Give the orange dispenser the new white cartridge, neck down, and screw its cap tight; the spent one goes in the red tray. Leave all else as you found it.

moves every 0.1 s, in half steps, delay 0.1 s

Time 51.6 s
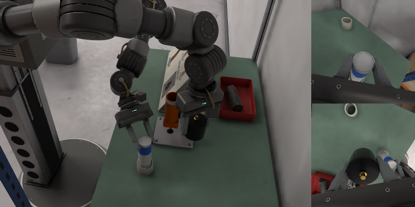C544 R531663393500600500409500459059e472570382 L498696404539557428412500453042e500639513

L515378525498496499500
L525386541498494499500
L535394557500492500500
L540402568500492500500
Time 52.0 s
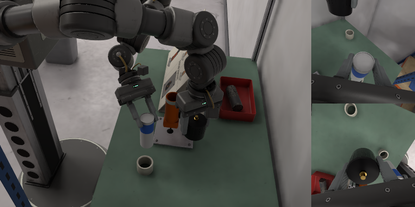C544 R531663393500600501409500459059e472570382 L500673409540557428413500451042e505630517

L543408576500490500500
L548424585500490500500e527436560
L554442595500488500500
L559468599500488500500
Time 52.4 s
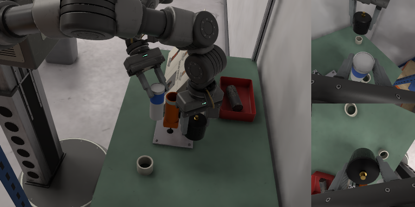C544 R531663393500600500409500459059e472570382 L508656423544557431416500446042e510619526

L559490599500488500500
L548504585500490500500
L537508567500492500500
L521504539
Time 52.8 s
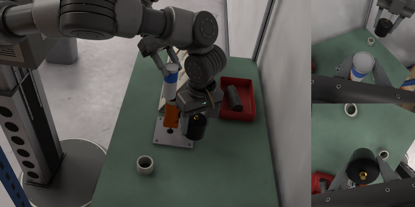C544 R531663393500600500409500459059e472570382 L518652440549557434420500441042e513616543

L509502518
hold
hold
hold
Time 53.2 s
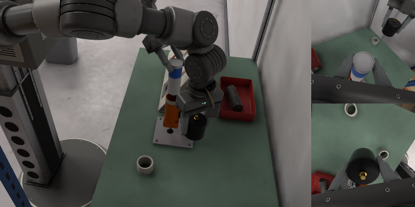C544 R531663393500600500409500459059e472570382 L522653447550557435421500439042e513617549

L500518500
L500540500
L499554502
L499558502
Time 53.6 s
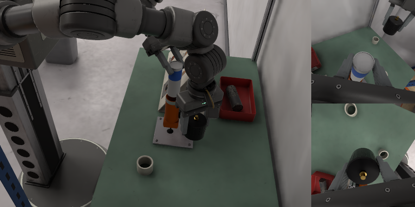C544 R531663393500600500409500459059e472570382 L522657447550557435421500438042e513620550

L499568502
L497580501
L499580502e479566525
L499570502
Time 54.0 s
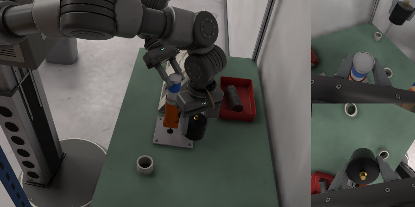C544 R531663393500600500409500459059e472570382 L522670447550557435421500438042e510633553

L499552502
L497536501
L497518501501500498500
hold
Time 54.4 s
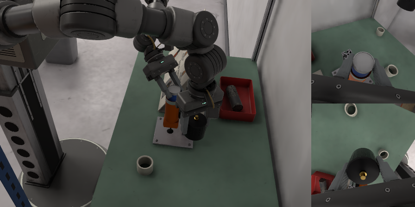C544 R531663393500600500409500459059e472570382 L522681447550557435421500438042e507642556

hold
hold
L500502500499500502528
hold
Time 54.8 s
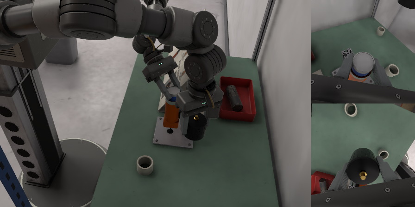C544 R531663393500600500409500459059e472570382 L522683447551557435421501438042e507643557

hold
hold
R498498504 L498496504
R494498531500492500500 L484482519
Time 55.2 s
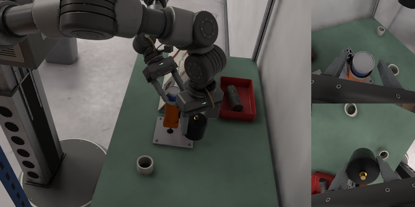C544 R531663393500600500409500459059e472570382 L522683447551557435421500438070e506643557

R488496561500484500500 L470466539
R481496591500476500500 L457462561502502501500
R477494607500472500500 L451470579502506501500
R475496617500470500500 L447492592504512502500
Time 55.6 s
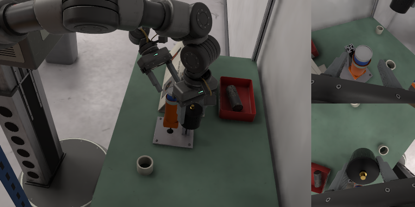C544 R529662406500600500414500448059e472568385 L516677455550557435421500439070e507640561

R478494616500472500500 L448514599507518503500
R478496616500472500500 L452530599506522505500
R478496616500470500500 L458530591506520505500
R478502614500470500500 L466526570505516504500
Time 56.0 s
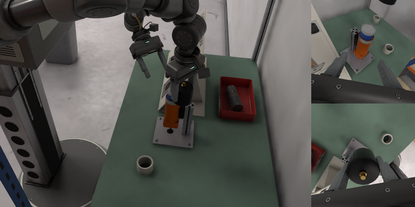C544 R524662428500600500426500432059e475566395 L506680474541561432414500449070e503639580

R477510607500472500500 L476516546504512502500
R483534581502478501500 L487510523
R489558550502486501500
R496572522 L500500500
